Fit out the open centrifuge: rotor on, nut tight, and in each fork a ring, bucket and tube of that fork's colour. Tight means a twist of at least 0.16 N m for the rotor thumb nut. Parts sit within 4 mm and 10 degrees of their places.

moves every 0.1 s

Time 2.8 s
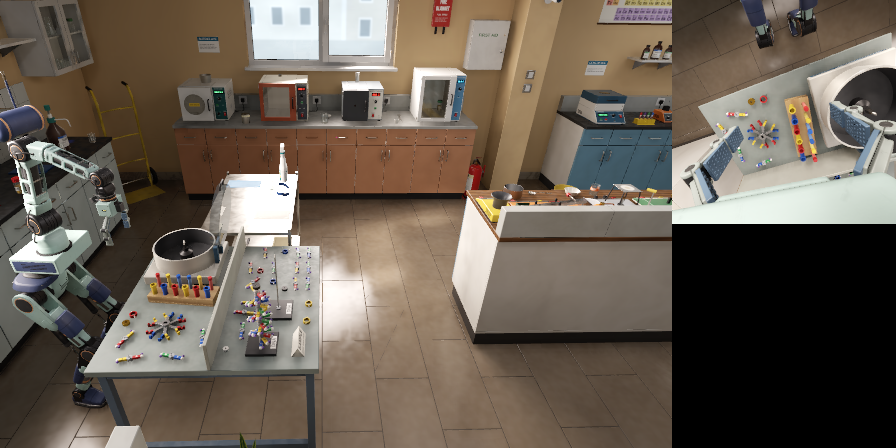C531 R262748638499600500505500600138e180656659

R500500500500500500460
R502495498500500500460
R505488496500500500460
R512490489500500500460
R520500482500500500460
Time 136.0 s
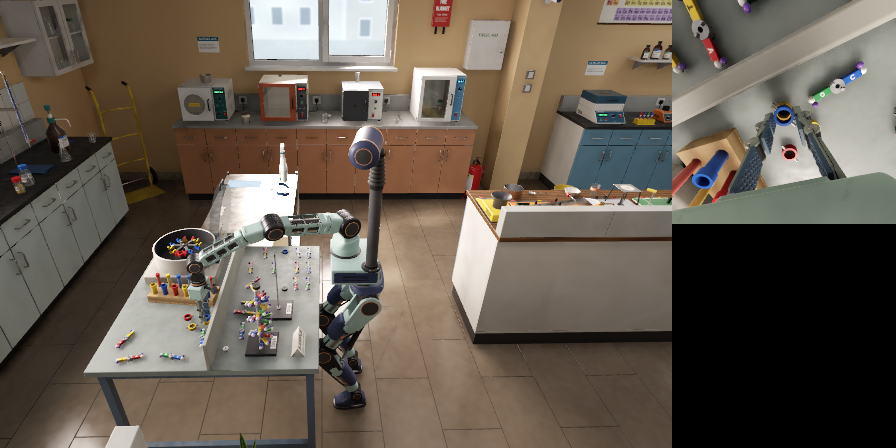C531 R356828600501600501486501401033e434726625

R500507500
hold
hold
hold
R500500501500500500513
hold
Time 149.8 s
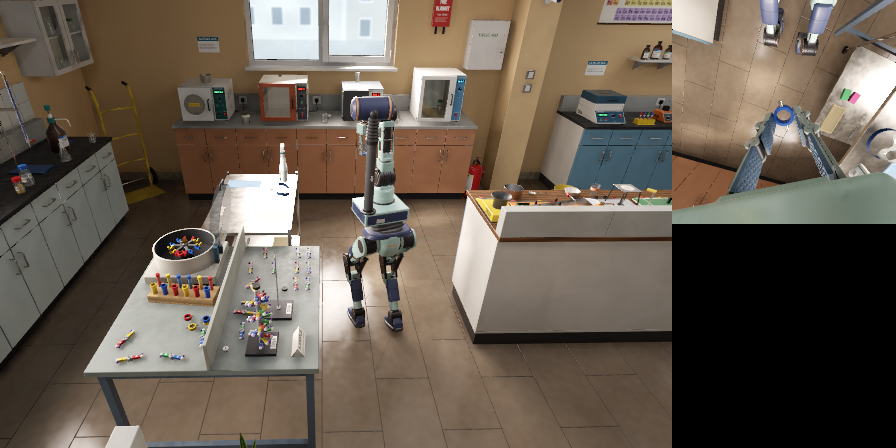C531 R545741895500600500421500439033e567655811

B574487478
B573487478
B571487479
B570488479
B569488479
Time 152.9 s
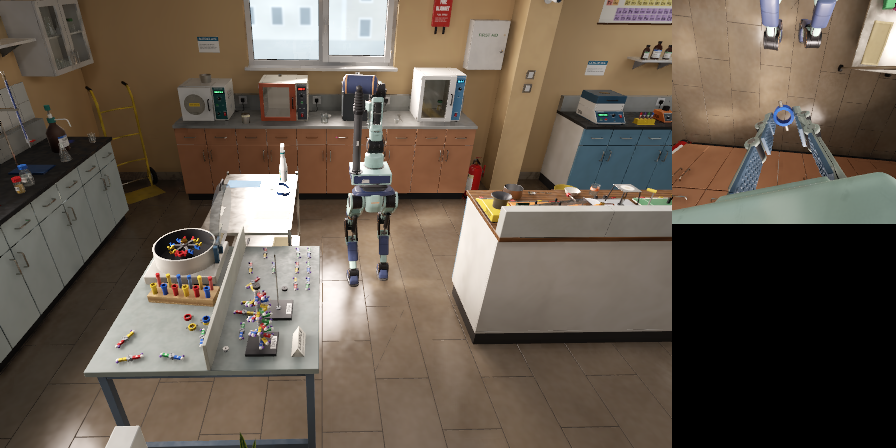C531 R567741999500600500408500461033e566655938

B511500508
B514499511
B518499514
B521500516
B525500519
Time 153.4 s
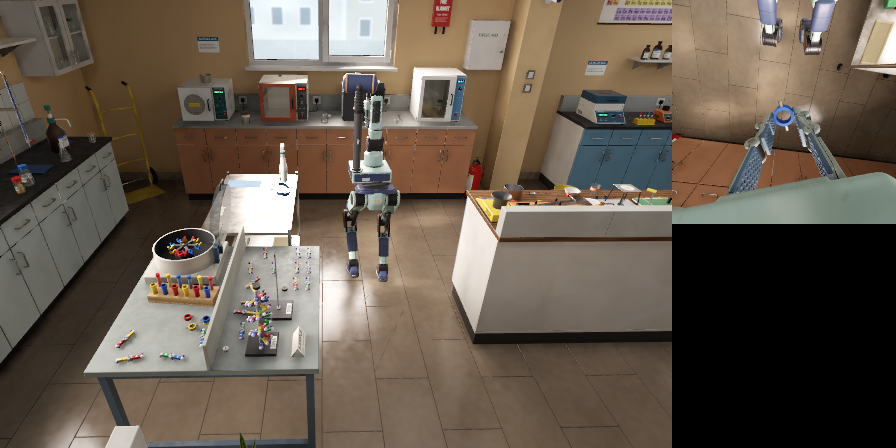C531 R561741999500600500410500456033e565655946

B528499521
B532499524
B535500527
B539500530
B542500532
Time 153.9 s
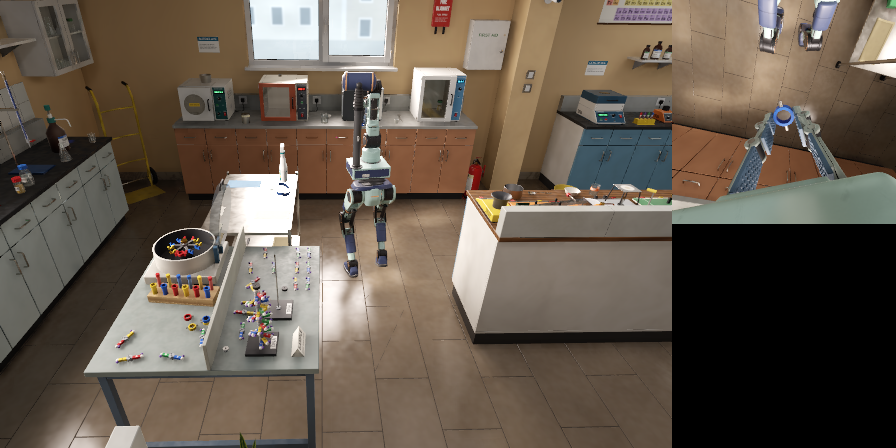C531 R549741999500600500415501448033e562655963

B545499534
B547500536
B550500538
B553500540
B556500542
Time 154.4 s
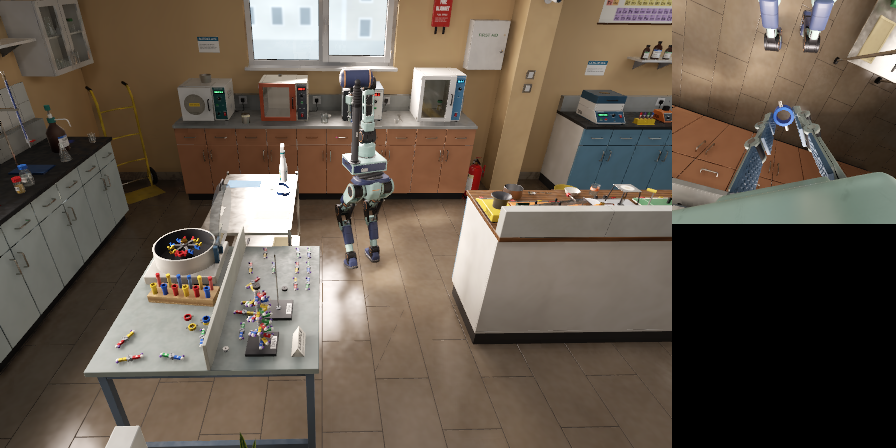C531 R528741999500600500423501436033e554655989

B558500544
B561500546
B563500548
B564501549
B566501551
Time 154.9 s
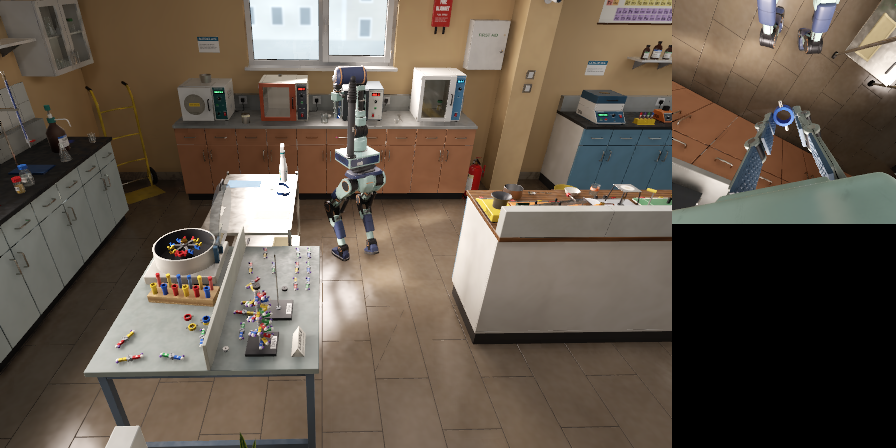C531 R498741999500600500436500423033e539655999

B568501552
B571501554
B572501554
B572501554
B573501555
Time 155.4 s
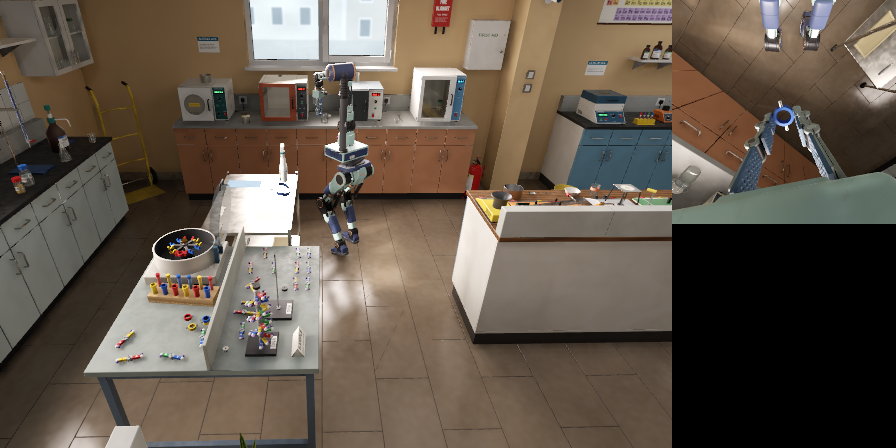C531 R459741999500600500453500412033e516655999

B575501557
B577501559
B577501559
B577501558
B576502558
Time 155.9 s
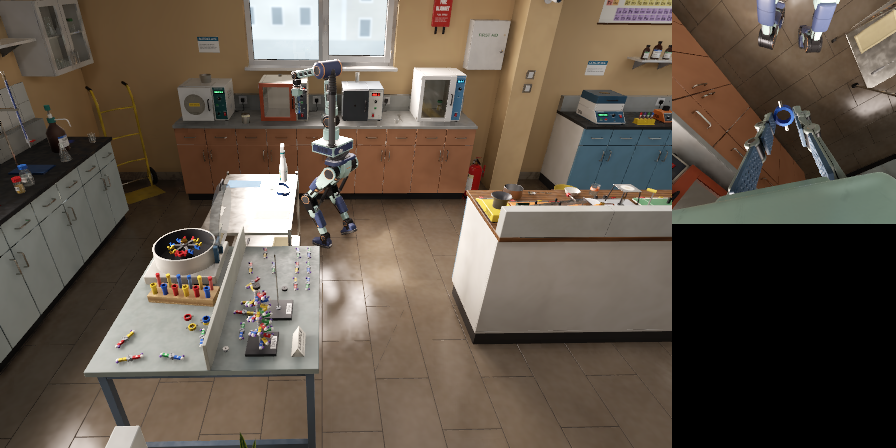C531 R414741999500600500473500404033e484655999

B577502559
B576501558
B577501558
B576501558
B574501557
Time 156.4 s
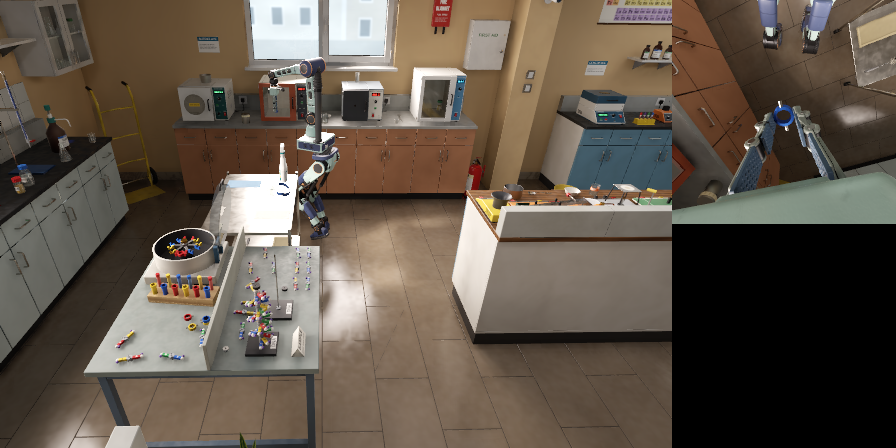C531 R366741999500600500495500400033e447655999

B573501556
B572501555
B573501555
B571501553
B569501552
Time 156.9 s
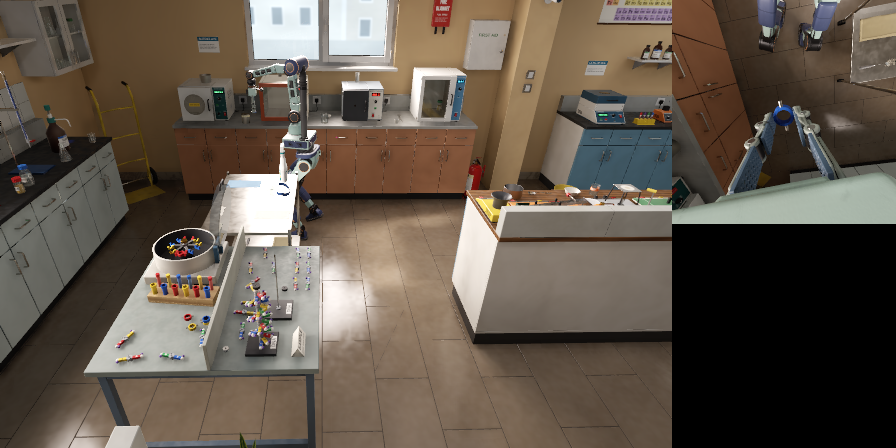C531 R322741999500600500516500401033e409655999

B567501551
B565500550
B563500548
B561500547
B558501544
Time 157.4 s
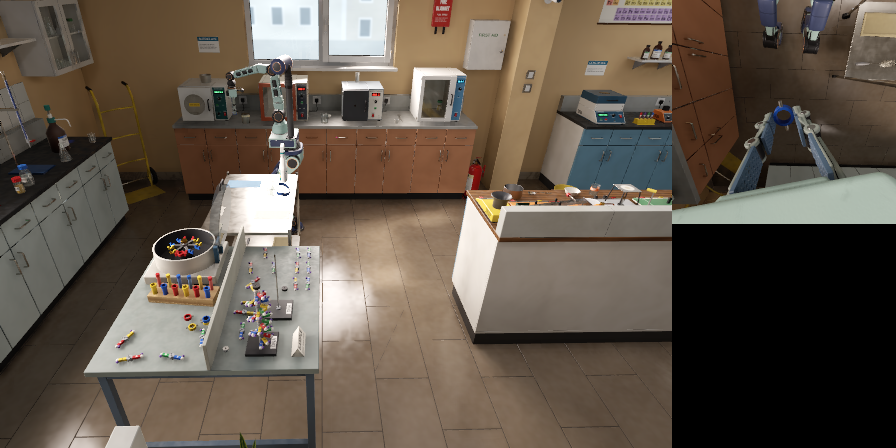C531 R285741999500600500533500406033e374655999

B557500543
B554500541
B552500540
B549500537
B545500534
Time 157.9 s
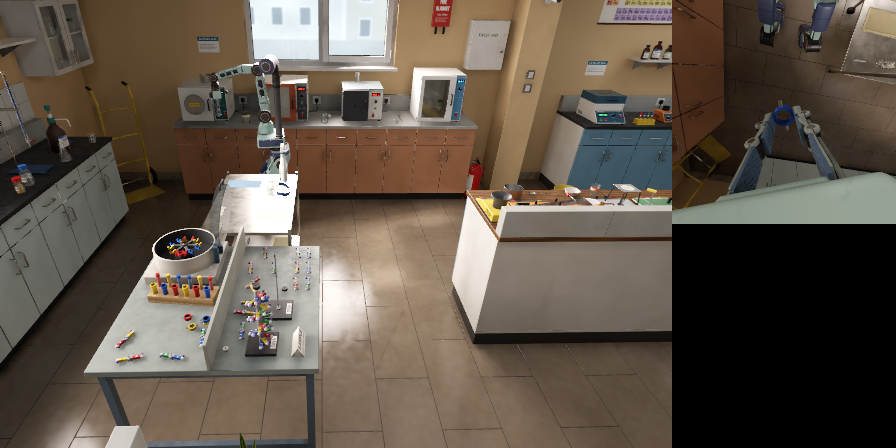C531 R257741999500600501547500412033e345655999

B543500532
B539499530
B536499528
B532499525
B529500522
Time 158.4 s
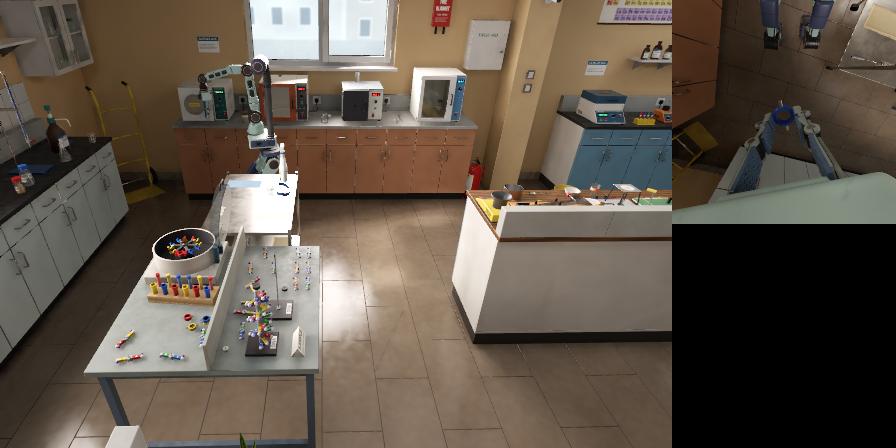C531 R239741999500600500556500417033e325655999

B526500520
B523500517
B519499514
B515499511
B511500509
